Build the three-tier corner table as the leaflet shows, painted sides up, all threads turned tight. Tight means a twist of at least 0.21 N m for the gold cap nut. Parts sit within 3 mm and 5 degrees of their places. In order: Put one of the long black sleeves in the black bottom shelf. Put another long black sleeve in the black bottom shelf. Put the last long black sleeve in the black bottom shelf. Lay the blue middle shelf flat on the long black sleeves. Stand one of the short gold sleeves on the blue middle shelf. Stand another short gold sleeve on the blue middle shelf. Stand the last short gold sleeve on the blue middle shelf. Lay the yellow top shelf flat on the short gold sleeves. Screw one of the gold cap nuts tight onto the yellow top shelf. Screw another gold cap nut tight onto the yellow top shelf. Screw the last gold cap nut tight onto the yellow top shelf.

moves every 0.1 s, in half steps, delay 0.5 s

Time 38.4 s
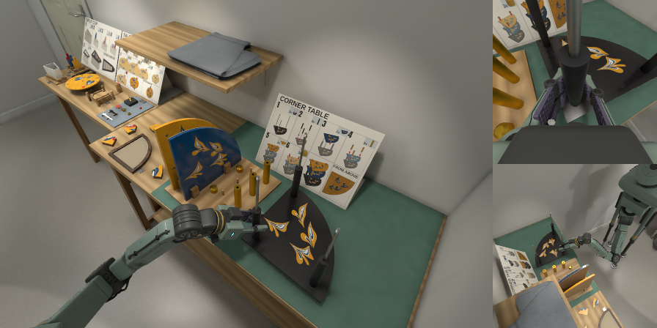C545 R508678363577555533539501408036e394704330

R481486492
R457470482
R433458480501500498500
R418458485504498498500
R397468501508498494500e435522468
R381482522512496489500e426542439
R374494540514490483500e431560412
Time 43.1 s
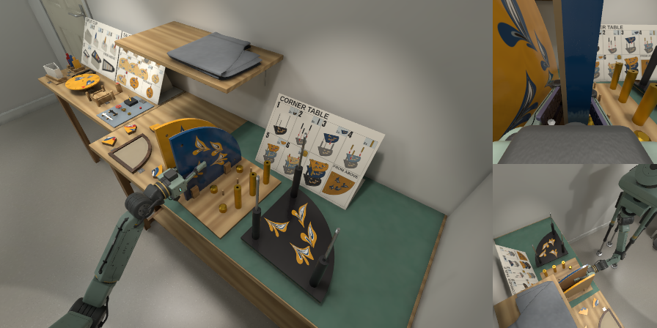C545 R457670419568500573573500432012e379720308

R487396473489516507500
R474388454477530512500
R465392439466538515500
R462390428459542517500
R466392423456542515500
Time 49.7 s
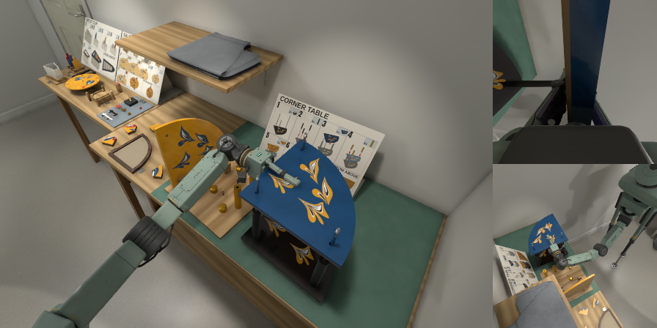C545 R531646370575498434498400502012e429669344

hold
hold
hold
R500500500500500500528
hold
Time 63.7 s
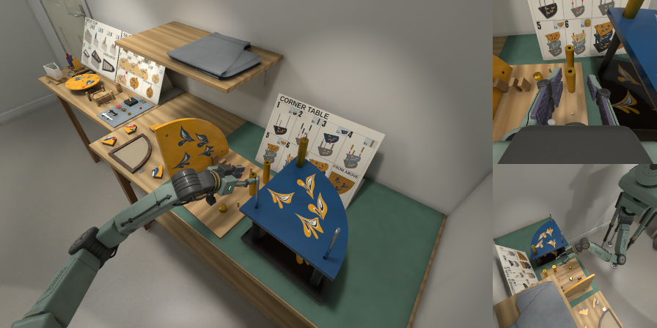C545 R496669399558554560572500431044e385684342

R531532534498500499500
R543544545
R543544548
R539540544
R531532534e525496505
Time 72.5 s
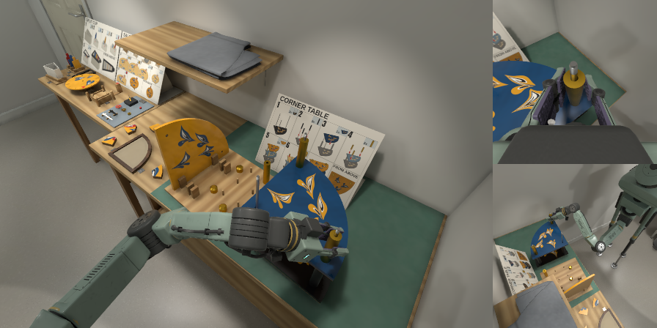C545 R550639325581556519522501402040e435659343

R457470492
R433456490500498500500
R418456491500496500500e462478517
R400464509503492500500e442484521
R387474530506486500500e428498523
R384492553504480501500e418508519
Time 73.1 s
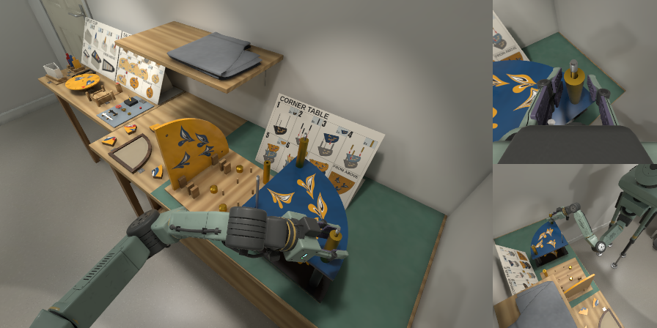C545 R545636324581556519522501402044e433658344

R390508567503476500500e412520514
R398520579502476501500
R405528587500476503500
R415536596496476505500
R430542600496478505500
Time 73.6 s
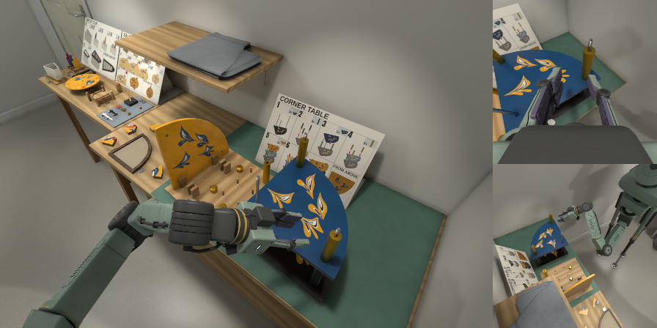C545 R519628329579555528532504405044e418657350

R440550610493478505500e435540487
R453554613493478505500e446536486
R473558611495480503500e465534486
R489562612495482503500e480534486
R509564610496484502500e496530489
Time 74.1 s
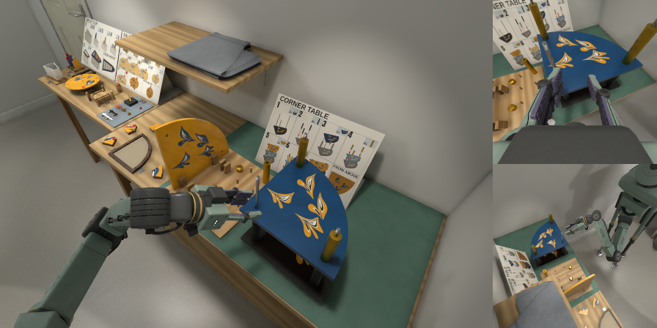C545 R497636351571556543550503414044e397667350

R523564612498486499500e508526491
R538566606503486497500e521522494
R548566601504486495500
R556564598504488495500
R556558588504490495500
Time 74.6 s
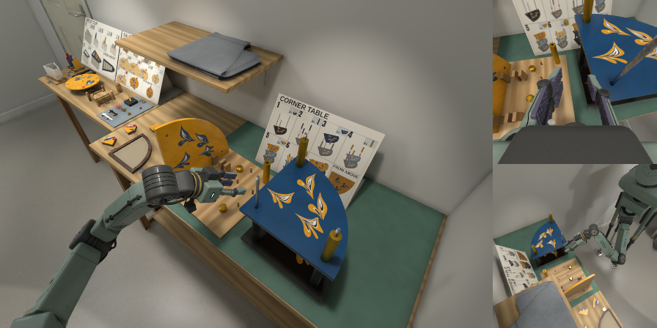C545 R491651381561561551564500423044e388676346

R548546570507492495500
R536534550505494497500
R522518527504496498500e513498500
R511506509
hold
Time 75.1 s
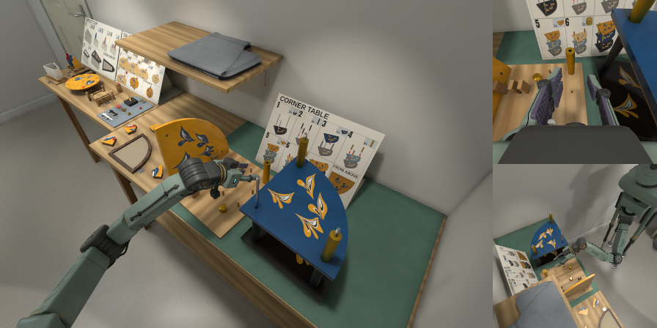C545 R503667407557559558572499430044e397681345

hold
hold
hold
R515514516
R530530533
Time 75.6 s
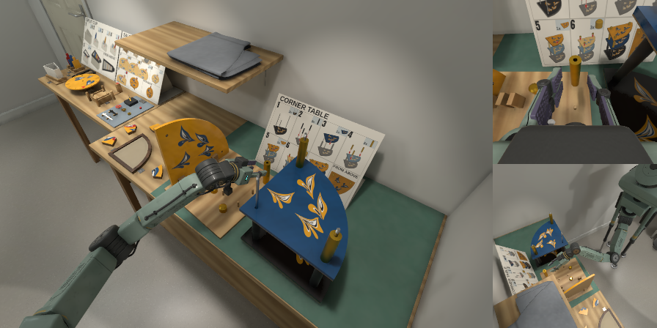C545 R508672414556556561574500432044e401681345

R542542544
R543542548501500498500
R540538542
R533530536
R518516518
R508504507
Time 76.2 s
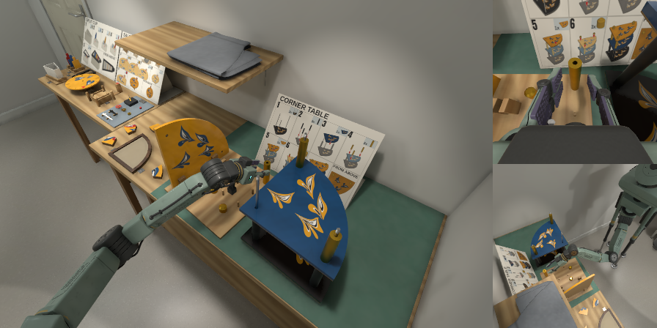C545 R513677419556556561574500432044e405680345

hold
R500500500500500500460
R500500500500500500460
R500500500500500500460
R500500500500500500462
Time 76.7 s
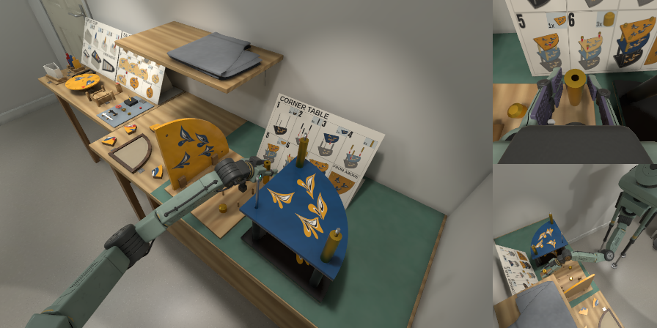C545 R520684426556556561574500432044e412679345

hold
R500500500
hold
hold
hold
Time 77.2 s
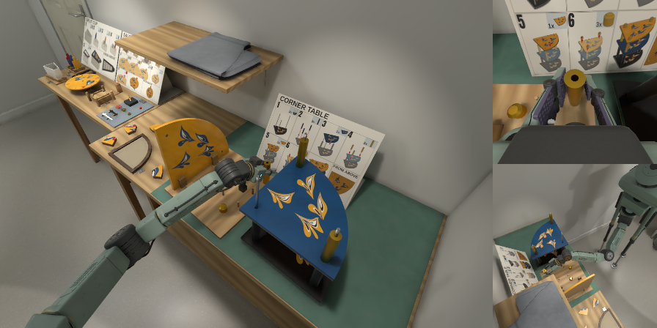C545 R520684426556556561574500432025e412679345

hold
R500472500
R500442500e500466513
R500414494e503450518
R498400487502500501500e504446517
R495386469503500505500e507442516
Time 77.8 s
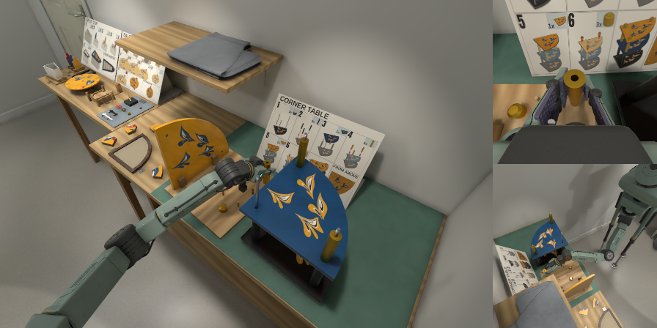C545 R520684426556556561574500432024e412679345

R491380452505500510500e503438515
R488378440505500512500e504434514
R487378436505500512500e505426512
R486382430505500512500
R486386427505502512500
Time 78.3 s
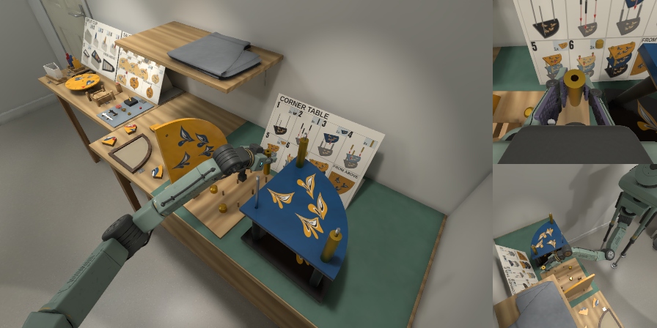C545 R519662423555556562574502432024e413667348

R484386423507504514500
R484388418508506512500e506426500
R483392415505510510500e503426497
R483398409503514508500e502430494
R482404401502522504500
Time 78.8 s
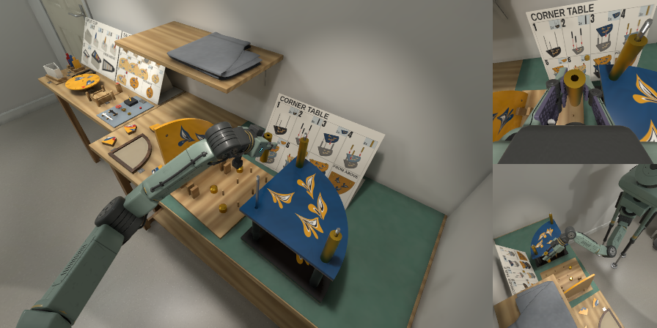C545 R516632407550558565573513432024e414650351

R482414395498528499500
R484432399491536489500
R489454409483540483500
R493482434479536482500
R498506459479526482500
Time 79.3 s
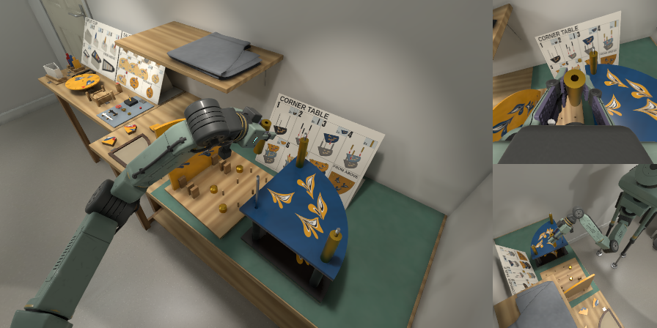C545 R511605384552558562564522426024e415633350

R500526482486516488500e493546505
R502538494e488540505
R502528501
hold
hold
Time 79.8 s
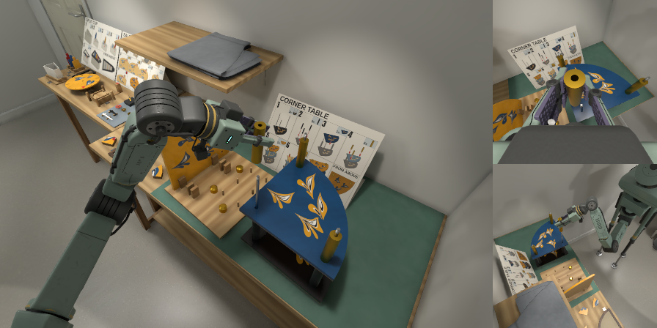C545 R508595364574556536541504409024e415637351

hold
hold
R500504500
R500508500
R500512500
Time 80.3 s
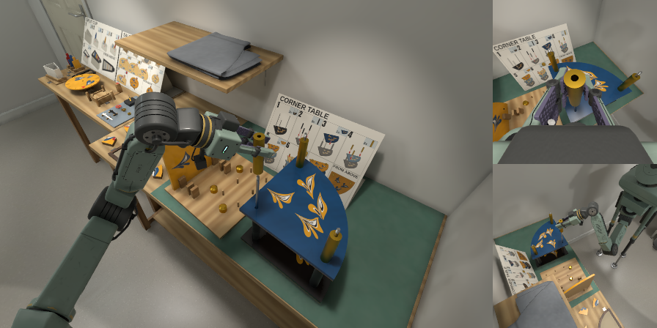C545 R508600363577555533539501408024e413642351

R501512498
R502512501
R502510501
R500510500
R498510499
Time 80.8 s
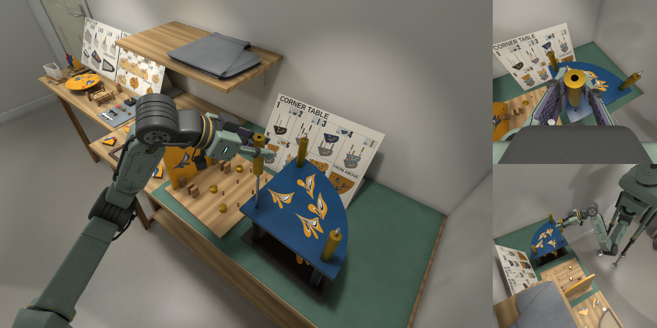C545 R508602363577555533539501408024e413644351

R500512500
R500512500
R500510500
R500510500
hold
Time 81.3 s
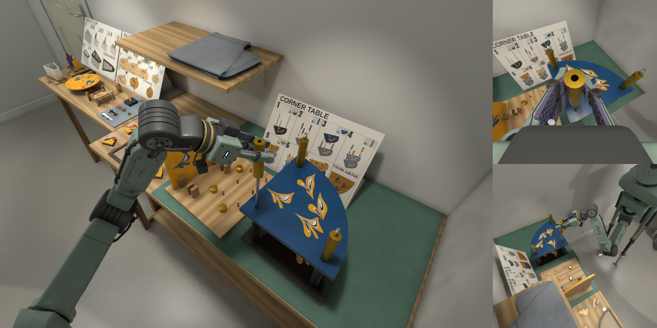C545 R508605363577555533538501408024e412646351

hold
hold
R500524500
R500552500
R499582502
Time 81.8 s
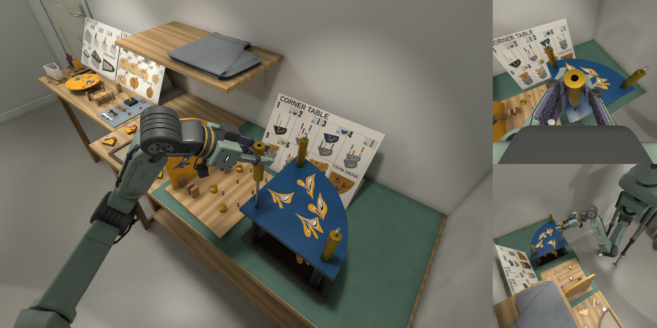C545 R509607363577555533539501408024e412648351

R499596502
R500602500e473582485
R500596500499500502500e472572484
R500574500
R500550500
